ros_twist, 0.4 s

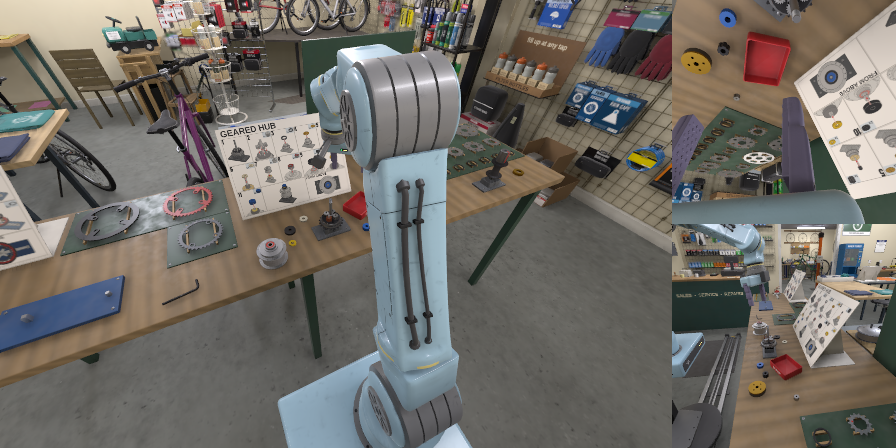R 567 -100 259, 16 -11 -98, 60 80 1, 65. Camera 14 152 641, 65 -29 -71, -41 -91 0

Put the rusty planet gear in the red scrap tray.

twist: {linear: {x: 0.010, y: 0.078, z: -0.183}, angular: {x: -0.05, y: -0.06, z: -0.27}}
gripper: {position: 0.065}
